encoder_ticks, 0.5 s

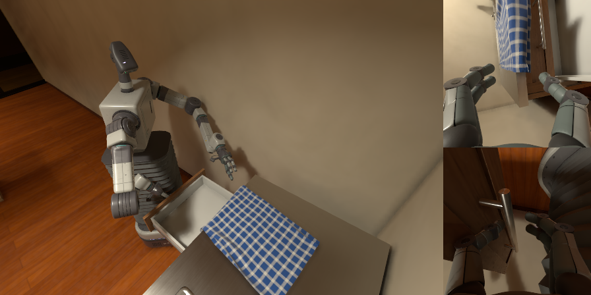R joints 26 64 -123 121 -46 -69 -12, 142 -226 658, 52 7 -85, -65 67 -35, 33, tips 0 -29 145, 12 21 146, -12 22 146. L joints 70 1 -99 71 1 -3 66, 555 -331 935, 27 -91 -31, -9 29 -95, 74, tips 0 46 145, 12 -45 147, -12 -45 147. Torso joints 262. Camera 480 -1094 1747, 3 77 -63, 99 -8 -6
2339,2775,648,3429,1527,1261,1909,33,0,-29,145,12,21,146,-12,22,146,2840,2056,919,2861,2061,2013,2803,74,0,46,145,12,-45,147,-12,-45,147,262

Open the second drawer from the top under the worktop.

2341,2777,648,3429,1529,1266,1908,27,0,-22,146,12,21,147,-12,22,146,2841,2056,919,2862,2061,2013,2804,74,0,46,146,12,-45,147,-12,-45,147,262
